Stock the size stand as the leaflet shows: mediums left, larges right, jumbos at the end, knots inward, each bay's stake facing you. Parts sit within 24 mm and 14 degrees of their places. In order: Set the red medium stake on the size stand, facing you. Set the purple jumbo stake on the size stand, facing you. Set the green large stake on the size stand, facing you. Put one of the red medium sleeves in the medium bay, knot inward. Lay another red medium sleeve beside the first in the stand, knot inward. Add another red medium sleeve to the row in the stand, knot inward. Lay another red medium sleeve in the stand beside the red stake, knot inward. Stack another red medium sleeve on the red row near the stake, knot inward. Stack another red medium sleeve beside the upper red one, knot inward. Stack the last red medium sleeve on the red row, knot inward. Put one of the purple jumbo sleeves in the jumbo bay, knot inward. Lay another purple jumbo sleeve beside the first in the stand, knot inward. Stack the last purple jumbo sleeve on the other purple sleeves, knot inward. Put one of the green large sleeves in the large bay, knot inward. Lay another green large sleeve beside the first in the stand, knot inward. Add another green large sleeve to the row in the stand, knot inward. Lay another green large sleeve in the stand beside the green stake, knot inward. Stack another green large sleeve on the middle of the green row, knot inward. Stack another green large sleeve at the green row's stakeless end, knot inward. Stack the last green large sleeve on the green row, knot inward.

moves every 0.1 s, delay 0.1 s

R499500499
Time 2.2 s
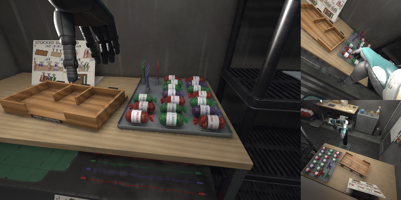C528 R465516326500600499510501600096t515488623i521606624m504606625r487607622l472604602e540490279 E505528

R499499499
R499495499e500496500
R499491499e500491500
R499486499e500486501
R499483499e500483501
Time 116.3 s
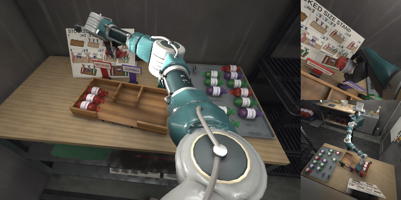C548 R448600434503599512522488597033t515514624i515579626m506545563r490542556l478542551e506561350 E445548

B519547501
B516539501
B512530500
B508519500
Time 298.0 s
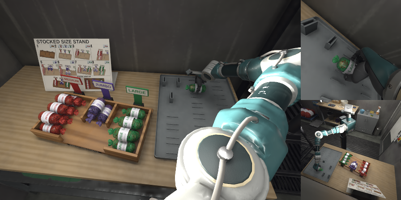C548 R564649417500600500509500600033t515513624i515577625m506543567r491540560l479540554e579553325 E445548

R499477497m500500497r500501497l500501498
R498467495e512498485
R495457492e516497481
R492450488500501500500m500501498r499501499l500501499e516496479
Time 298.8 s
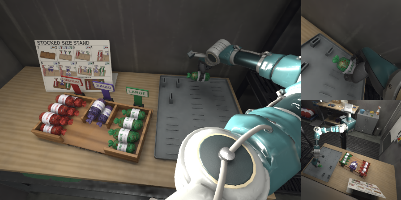C548 R559616408500600500510500600033t515513624i515577625m506545563r490542556l478542551e591550308 E445548

R478453470499502500500e509496482
R474461466
R467472463499502501500
R462483459499502501500
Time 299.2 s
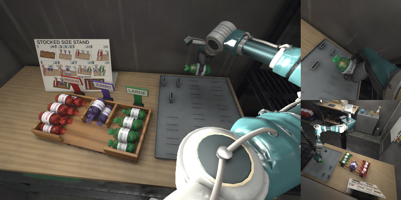C548 R550599395500600500512500599034t516512625i515577625m506545563r490543556l478542551e594546301 E445548

R456493458498502501500e501498498
R452498458498502500500e497501507
R448500461499503500500e493501516
R445500463499503501500e489501524
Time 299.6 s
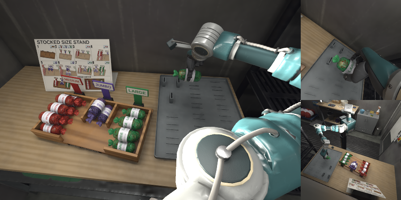C548 R531597379500600499516501599034t516512625i515577625m506545563r490543556l478542551e594546303 E445548

R443502466498502501500e482503534
R442503470498502500500e475505543
R442509475499502500500
R442514480499502500500
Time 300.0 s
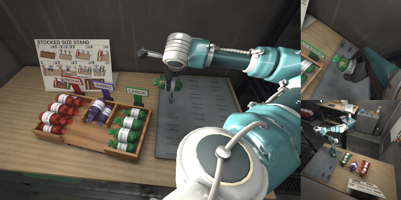C548 R509599366500600497519503598034t516512625i515577625m506545563r490543556l478542551e585547319 E445548

R444522483499502501500
R446528485499502501500
R451532488
R456533490499501500500
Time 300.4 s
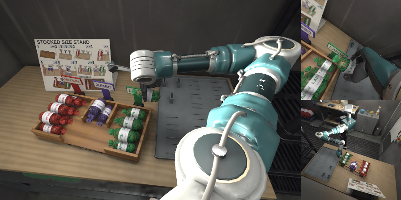C548 R488609360499600496521504598034t516512625i515577625m506545563r490543556l478542551e566551338 E445548

R464529492499501500500
R473524493
R485516495500501500500
R493510497
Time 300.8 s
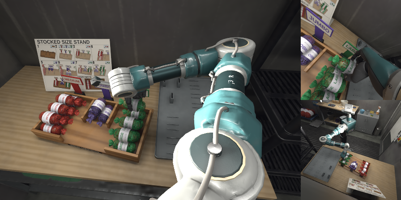C548 R476620358499600495523505597034t516512625i515577625m506545563r490543556l478542551e552556345 E445548

R498503498
hold
hold
Rt500519497i502482497
hold
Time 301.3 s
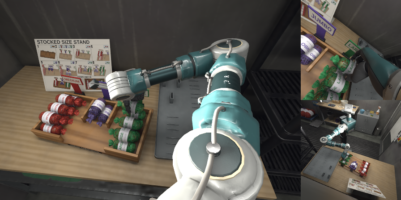C548 R475621358499600495523505597034t516512625i515577625m506545563r490543556l478542551e551557346 E445548

R501499499
hold
hold
hold
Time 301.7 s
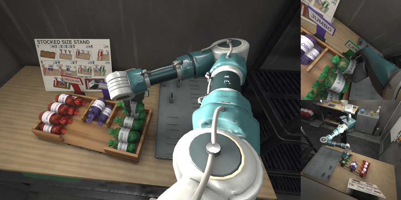C548 R475621358499600495523505597033t515513624i516577625m506545563r490543556l478542551e551557346 E445548

R500504501500501499500
R500511503500501498500
R500519503500501498500
R500522502
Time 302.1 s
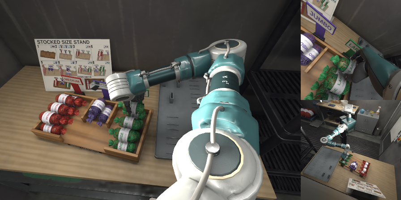C548 R475626360501600494524505597033t515513624i516577625m506545563r490543556l478542551e550558346 E445548

R500519500500500499500
R500514499t501514499i501486498
R500508498t500505500i500495500
R500505497t500499500i500499500
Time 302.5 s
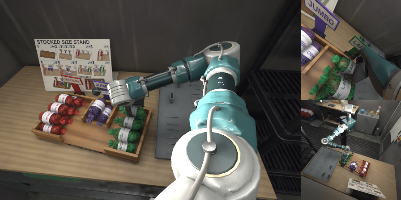C548 R475632360502600494524505597034t515513625i515578626m506545563r490543556l478542551e548560347 E445548

Rt500498500i500501500
R500500497t500496500
Rt500495500i501500500
Rt500493500i500501500
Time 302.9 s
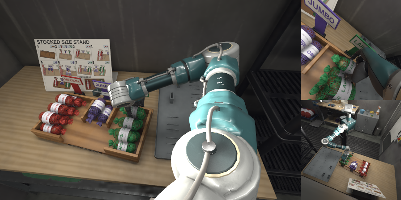C548 R475632360502600494524505597035t515514624i516581626m506545563r490543556l478542551e548560347 E445548

Rt500492500
Rt500491500
hold
Rt501490500
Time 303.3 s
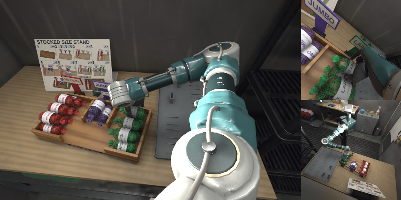C548 R475632360502600494524505597036t515512624i515582626m506545563r490543556l478542551e548560347 E445548

R500500497
R500495497t501489499
R500488497t501489499
R500475498t501490499
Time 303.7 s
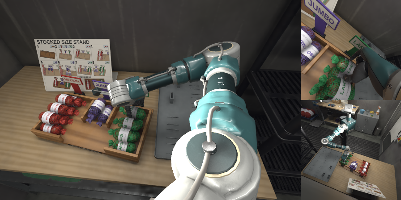C548 R475630360502600494524505597042t515507624i515582626m506545563r490543556l478542551e548560347 E445548

R500463499501500500500t500489499i500505500m500499503r500499502l500499501
R500450500502500501500t500491500i500511500m500499507r500496504l501498505
R500442499503501501500i500513500m500498507r500499505l500499503
R500443499503501501500t500499501m500500506r500499503l501498505
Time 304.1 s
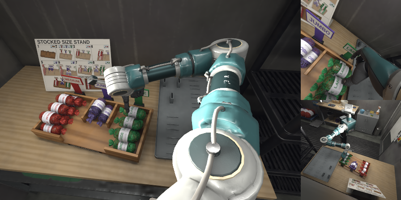C548 R475612360501600497525503597058t516495624i515593626m506544569r490541560l478541554e551556346 E445548

R499451498503500500500t500502501m500500504r500501504l500500503
R500464499502500500500m500500503e502491500
R500476498r500500503l500500502
R500488498501500500500m500500501
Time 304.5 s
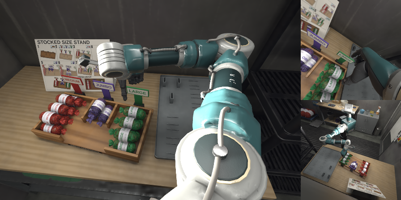C548 R475597361500600500525500597058t515497625i515596626m506543574r490541564l478540558e551554346 E445548

R500496498r500500502
Rr500499502l501500501
hold
Rl500499501
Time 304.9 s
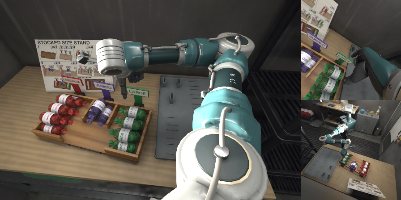C548 R475596361500600500525500597058t516497625i515596626m506543574r490540566l479540559e551553346 E445548

hold
hold
hold
hold
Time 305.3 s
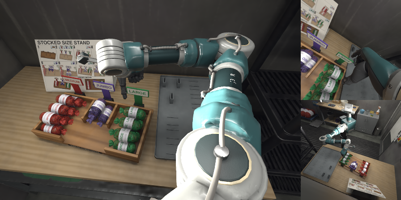C548 R475596361500600500525500597058t516497625i515596626m506543574r490540566l478539560e551553346 E445548

hold
hold
hold
hold
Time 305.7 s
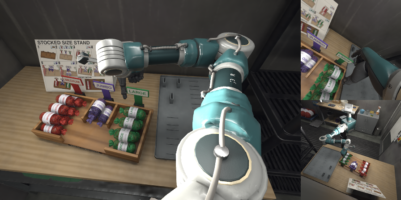C548 R475596361500600500525500597058t516497625i515596626m506543574r490540566l478539560e551553346 E445548

done
